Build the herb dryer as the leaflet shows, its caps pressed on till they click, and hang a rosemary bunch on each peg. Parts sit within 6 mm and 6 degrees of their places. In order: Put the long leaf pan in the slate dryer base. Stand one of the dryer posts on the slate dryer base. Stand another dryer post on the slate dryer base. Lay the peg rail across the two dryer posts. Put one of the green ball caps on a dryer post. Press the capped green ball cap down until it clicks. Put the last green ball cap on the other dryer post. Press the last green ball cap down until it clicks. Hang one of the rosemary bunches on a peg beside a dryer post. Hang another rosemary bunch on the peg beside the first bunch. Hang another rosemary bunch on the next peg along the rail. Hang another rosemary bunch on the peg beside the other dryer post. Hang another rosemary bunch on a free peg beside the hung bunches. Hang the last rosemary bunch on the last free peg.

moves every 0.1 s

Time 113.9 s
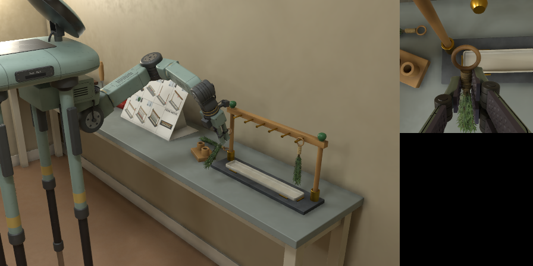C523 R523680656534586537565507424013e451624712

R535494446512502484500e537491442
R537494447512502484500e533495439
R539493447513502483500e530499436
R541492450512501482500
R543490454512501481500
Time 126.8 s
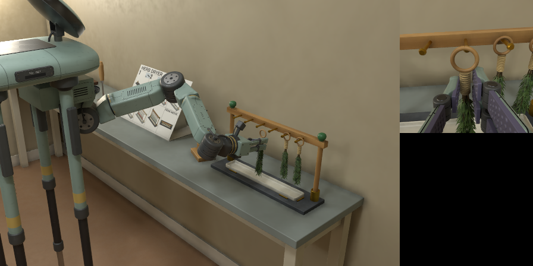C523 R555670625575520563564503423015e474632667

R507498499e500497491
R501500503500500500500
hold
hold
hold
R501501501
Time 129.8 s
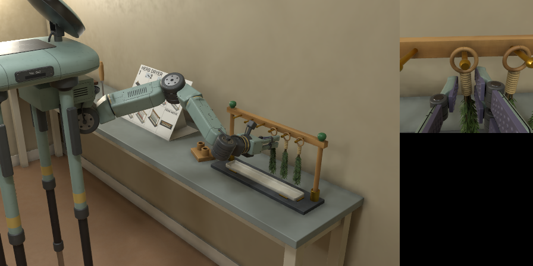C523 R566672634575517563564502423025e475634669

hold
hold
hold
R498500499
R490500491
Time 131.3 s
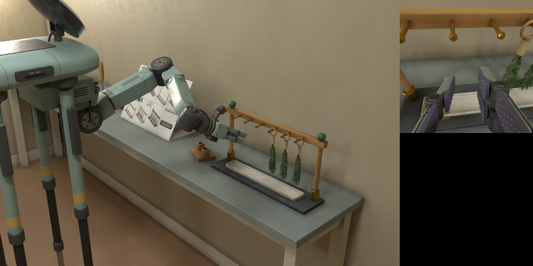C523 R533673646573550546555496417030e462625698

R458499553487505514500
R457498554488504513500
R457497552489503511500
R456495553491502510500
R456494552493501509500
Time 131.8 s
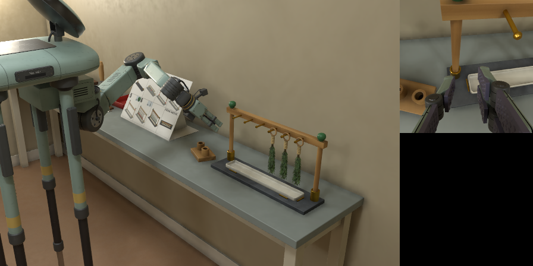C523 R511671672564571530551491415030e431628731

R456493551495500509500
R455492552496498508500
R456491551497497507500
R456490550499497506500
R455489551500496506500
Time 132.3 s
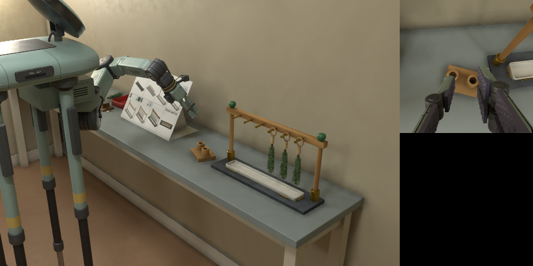C523 R487666698554579528555492417030e396635744

R456489551501495506500e440513504
R456488551502495506500e445513499
R457488550503494505500
R461489545504494504500
R467490538504495504500
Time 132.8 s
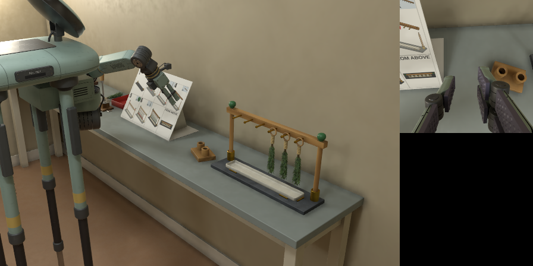C523 R468661720545582535561499421030e367641743

R480494523
R492498510
hold
hold
hold
B500501500
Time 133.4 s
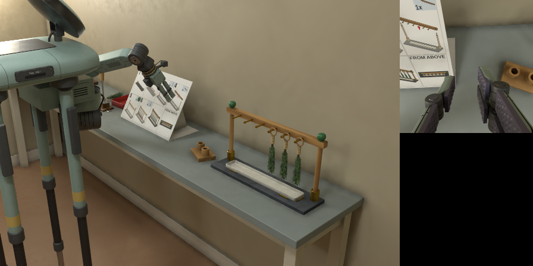C523 R463659726543582537563502423030e362642741

B501504500
B502508500
B503511500
B503514500
B504518500
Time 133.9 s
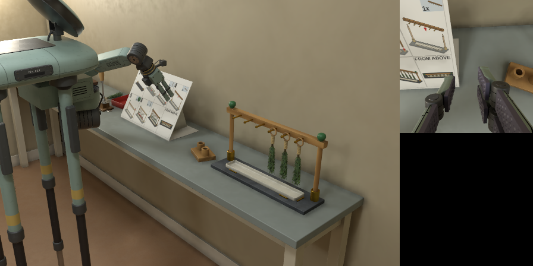C523 R461659730542582538563503423030e360642745

B504521500
B505524500
B506527500
B506529501
B507531501
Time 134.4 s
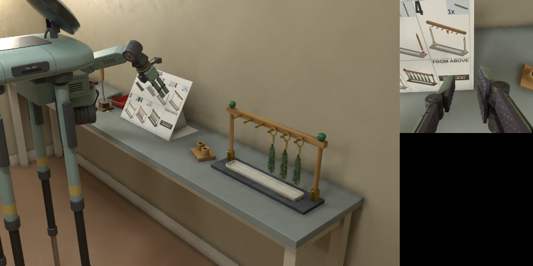C523 R454659741542582538563503423030e353642756

B507533500
B508536500
B508539500
B509540500
B509541500
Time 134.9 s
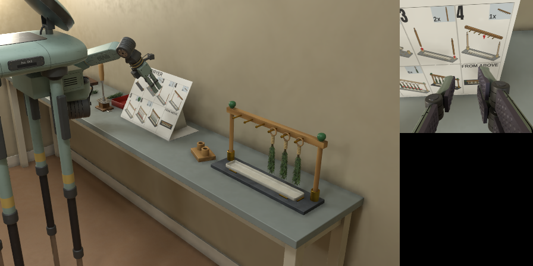C523 R445659756542582538563502423030e343642773

B510544501
B510545501
B510547500
B510547500
B510548500
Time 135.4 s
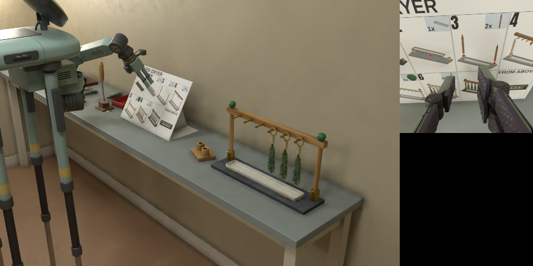C523 R433659779542582538563503423030e331642794

B510548501
B510548500
B510547500
B511547500
B511547501
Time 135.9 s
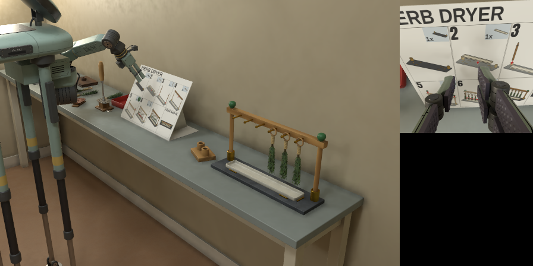C523 R420659801542582538564503423030e319642816

B510546501
B509545501
B509543500
B509542500
B509541500
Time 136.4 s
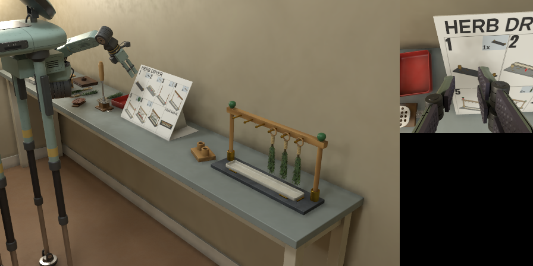C523 R408659821542582538564503423030e307642836

B509539500
B508537500
B507535500
B507532501
B507529501
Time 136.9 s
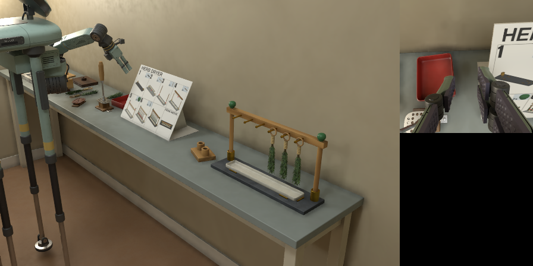C523 R398659838542582538564502423030e297642853

B506526500
B505524500
B504522500
B504518500
B503515500
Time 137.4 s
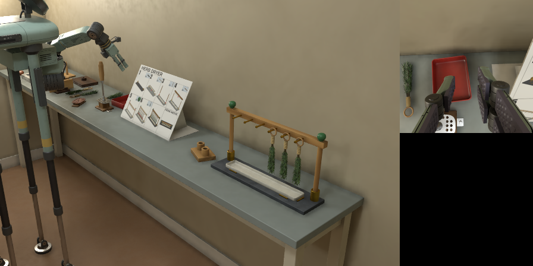C523 R392659849542582538564502423030e291642864

B503512500
B502508500
B501505500
hold
hold
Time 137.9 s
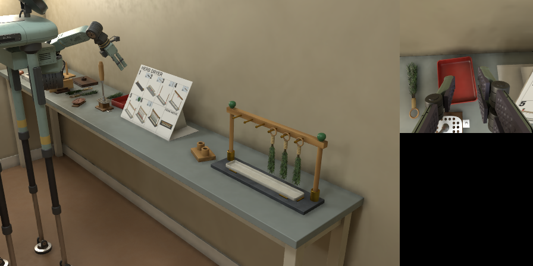C523 R390659853542582538564502423030e289642867

hold
R499500503
R491501516500498502500
R482503533499497505500
R473506548499496507500e472506490
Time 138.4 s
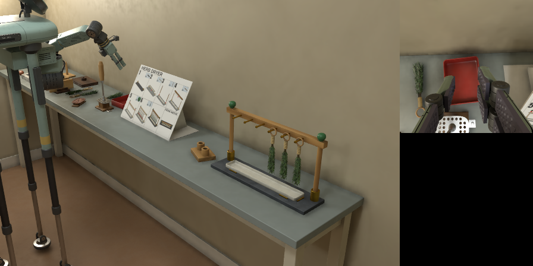C523 R387660859539584538565504424030e285643866

R468509555499495508500e464496484
R464512557498495508500
R463514555498496508500
R462519554497496508500
R461522553496496509500
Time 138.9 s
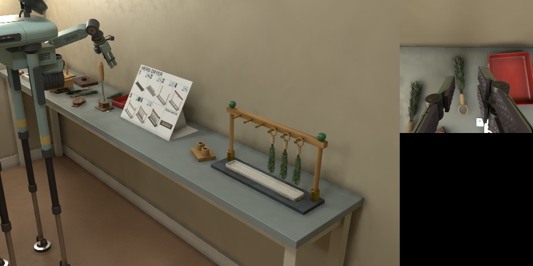C523 R369667887524590537570510429030e270646859

R461524551495497509500
R462525548494497508500
R460527548492497508500
R459528547490497509500
R460529546487498510500e508492504
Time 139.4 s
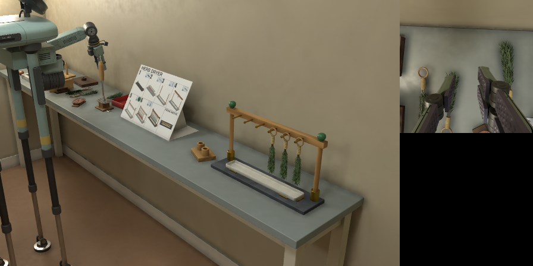C523 R348680912509597524572511431030e267650857

R460529545485498510500e515490508
R460528545483497510500e525488513
R462528543482497510500e536487517
R467524537484498509500
R476518528487498507500
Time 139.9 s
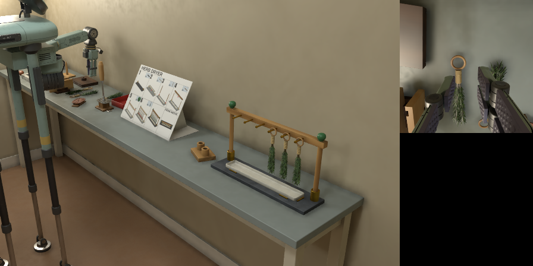C523 R329694932493600496573502432030e280645864

R487509516493499505500e527498510
hold
R501498500501500501500
hold
R500502499
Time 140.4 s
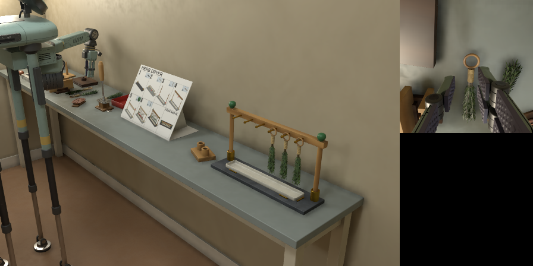C523 R324697938488598487574500433030e287645867

R497511493500501500500
R494521486
R492528483500502500500
R492528485
R493527488
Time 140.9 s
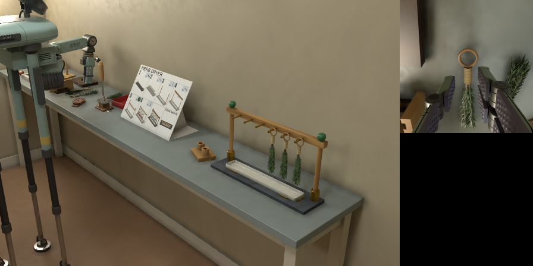C523 R321707932488598488572500431030e278649864

R495524491
R497521494
R498518496
R498511498500501500500
hold
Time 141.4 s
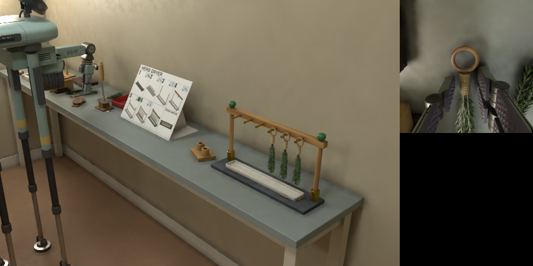C523 R319717929488598488572500431030e274654862

hold
R500500501500500500481
hold
hold
hold
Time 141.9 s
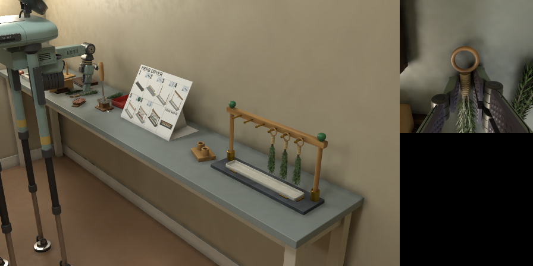C523 R319717929488598488572500430016e275654863

hold
hold
R500500500500500500494
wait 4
R500487500
R501475499
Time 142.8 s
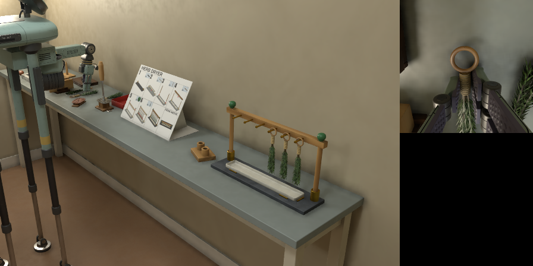C523 R319717929488598488572500430016e275653862

R503470498501500499500
R508472495501500498500
R521472489503501497500
R534471481506503495500
R544470475508504493500
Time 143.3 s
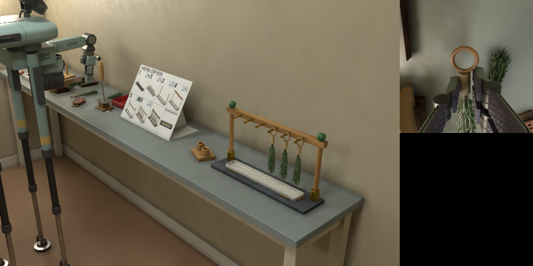C523 R327701924492599493570501429016e273646861

R548470472509504492500
R550471471508504492500
R552472470509504492500
R551473470509504492500e506493502
R550473469509504492500
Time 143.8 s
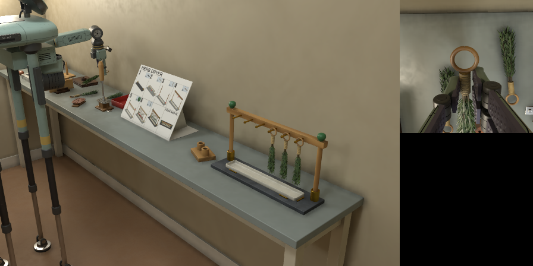C523 R353686910505599510566505425016e272640859

R551472468509504491500
R550472469509503492500
R550471467509503492500
R548472467509504492500
R546471465509504492500
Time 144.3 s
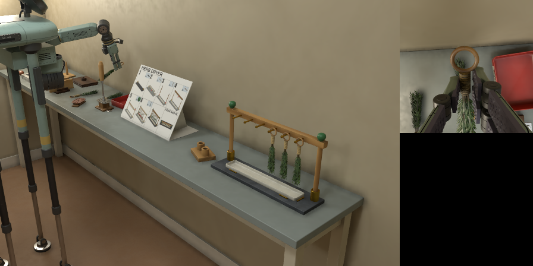C523 R379671893520594526562509422016e280633861

R543472463508503493500
R542471459508503493500
R540472456508503493500e527484503
R536473453507503493500e532495508
R533473450505503494500e536496508
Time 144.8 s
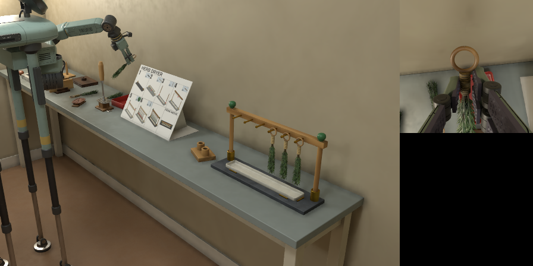C523 R400656872532586538559513420016e294624863

R530474448504502494500e540498508
R526476449504501495500e539490502
R521480451503501495500
R515484460502501497500
R508490476501501498500
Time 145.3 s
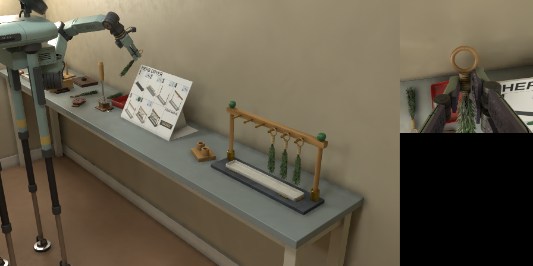C523 R413645846541581543558514420016e311618863

R503497492
hold
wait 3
R500500501
hold
R500500501
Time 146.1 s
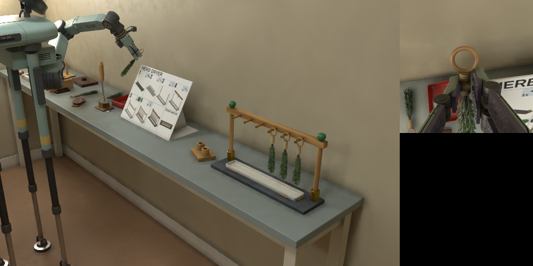C523 R413644845541580543558513419016e313617863

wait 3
B500499500
B498495500
B496490500
B494485500
B492480500
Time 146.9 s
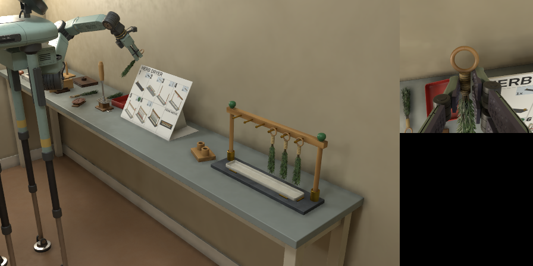C523 R415644841541580543558513419016e314617859

B490474500
B489469500
B487466500
B486463501
B485461501
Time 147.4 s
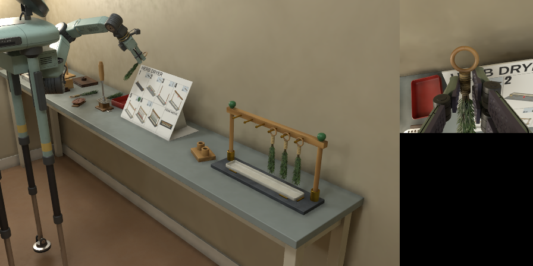C523 R421644825541580543558513420016e320617844

B485458500
B484457500
B483456500
B482455501
B483455501
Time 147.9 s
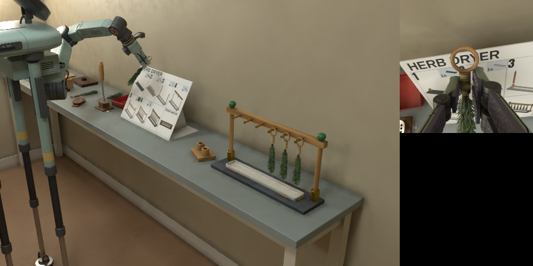C523 R429644803541580543558513420016e329617821

B484456500
B485458500
B485460500
B486463501
B487468500
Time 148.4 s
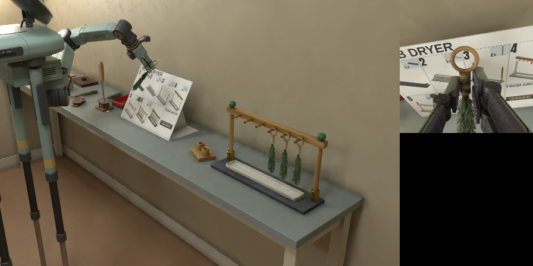C523 R438644782541580543558513420016e337617800

B489471500
B491475500
B493480500
B494486500
B496491500
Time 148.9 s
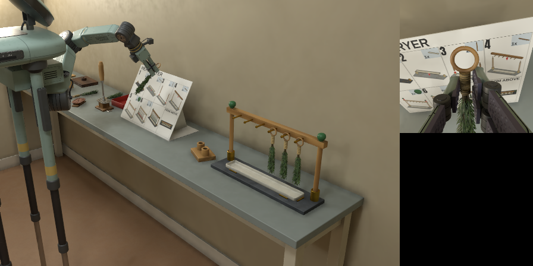C523 R443644771541580543558513420016e342617788

hold
hold
hold
hold
hold
